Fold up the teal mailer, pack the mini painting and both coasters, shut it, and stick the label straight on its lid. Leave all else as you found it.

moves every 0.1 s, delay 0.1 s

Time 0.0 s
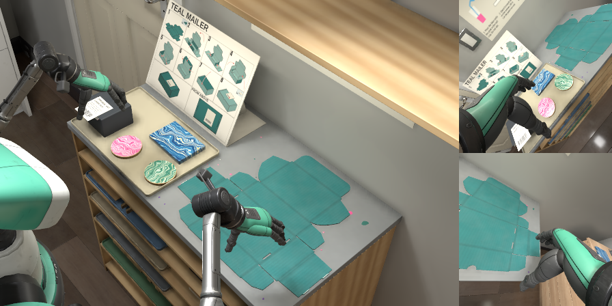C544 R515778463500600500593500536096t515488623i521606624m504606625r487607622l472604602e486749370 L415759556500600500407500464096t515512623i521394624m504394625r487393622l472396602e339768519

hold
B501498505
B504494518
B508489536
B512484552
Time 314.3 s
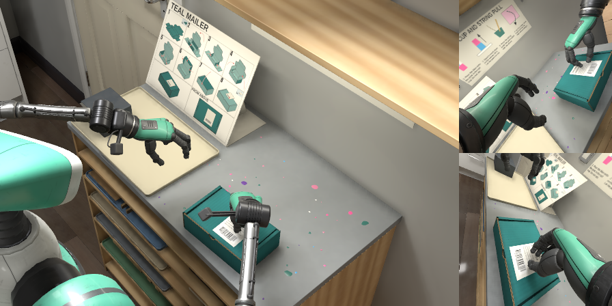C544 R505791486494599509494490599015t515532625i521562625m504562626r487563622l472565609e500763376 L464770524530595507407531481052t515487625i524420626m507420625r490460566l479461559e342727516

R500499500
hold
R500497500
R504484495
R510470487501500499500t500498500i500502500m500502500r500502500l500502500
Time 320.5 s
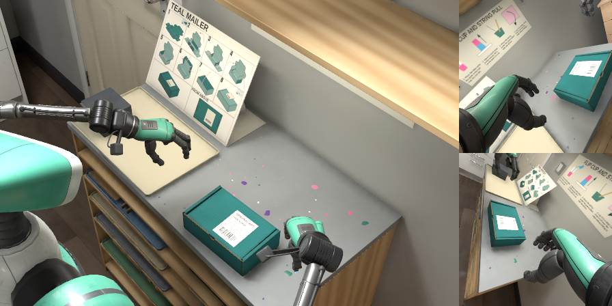C544 R536768449498599517491483598062t515508625i521585626m504585625r487586622l472588609e506751347 L464770524530595507407531481052t515487625i524420626m507420625r490460566l479461559e342727516

hold
R499500500
hold
hold
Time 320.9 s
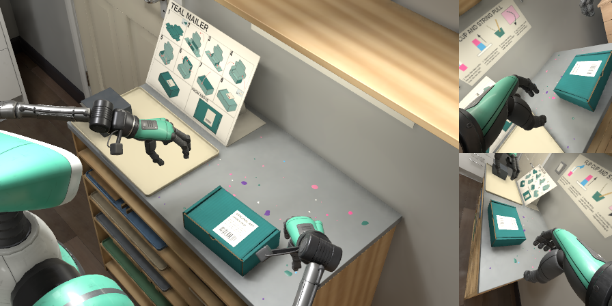C544 R536769449498599517491483598062t515508625i521585626m504585625r487586622l472588609e506751347 L464770524530595507407531481052t515487625i524420626m507420625r490460566l479461559e342727516

hold
hold
hold
hold
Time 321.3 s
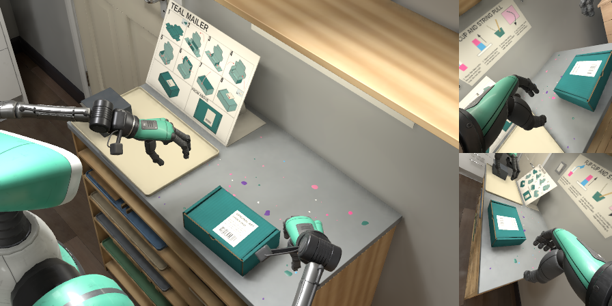C544 R536769449498599517491483598062t515508625i521585626m504585625r487586622l472588609e506751347 L464770524530595507407531481052t515487625i524420626m507420625r490460566l479461559e342727516

hold
hold
hold
hold
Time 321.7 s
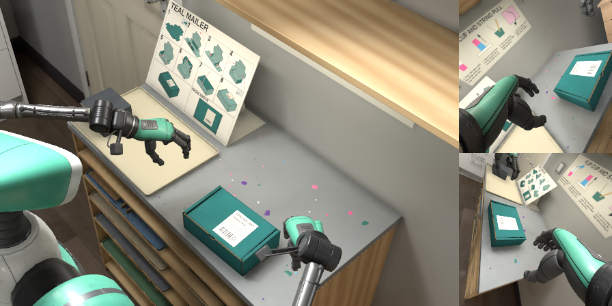C544 R536769449498599517491483598062t515508625i521585626m504585625r487586622l472588609e506751347 L464770524530595507407531481052t515487625i524420626m507420625r490460566l479461559e342727516

done
